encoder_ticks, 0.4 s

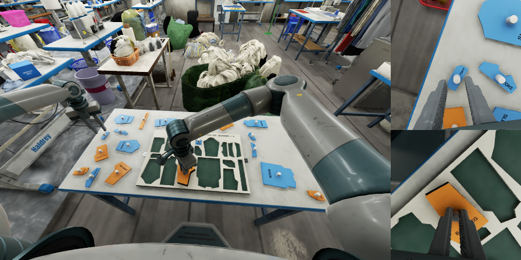R joints 87 4 -106 117 -100 77 -16, 397 76 44, 0 0 -100, 76 65 0, 13. L joints 84 67 -98 82 90 -76 45, 596 571 55, 0 0 -100, 50 -87 0, 32. Torso joints 705. Base. Head 4 49. Camera 134 9 627, 66 4 -75, 7 -100 0
3035,2093,841,3374,905,2923,1866,13,3009,2810,931,2977,3067,1181,2559,32,705,0,0,2048,2091,2602

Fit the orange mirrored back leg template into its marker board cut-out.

3030,2090,836,3373,895,2924,1872,0,3004,2809,930,2977,3064,1187,2562,32,705,0,0,2048,2090,2602
